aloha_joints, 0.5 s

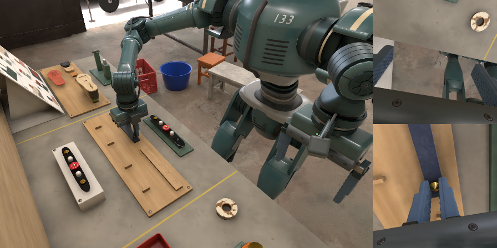R joints 65 48 -83 103 -109 82 -35, 436 -218 33, -1 -1 -100, -100 1 1, 13. L joints 97 79 -80 128 -79 102 -129, 329 314 253, 0 0 -100, 0 -100 0, 110. Torso joints 407. Base. Camera 692 412 617, -47 -61 -64, -79 61 0
[1.689, 1.373, -1.401, 2.238, -1.373, 1.778, -2.253, 1.00, 1.131, 0.842, -1.455, 1.793, -1.905, 1.440, -0.607, 0.12, 0.407, 0.000, 0.000, 0.000]

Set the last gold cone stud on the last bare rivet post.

[1.688, 1.373, -1.401, 2.238, -1.373, 1.778, -2.253, 1.00, 1.166, 0.823, -1.434, 1.959, -1.885, 1.536, -0.440, 0.00, 0.407, 0.000, 0.000, 0.000]
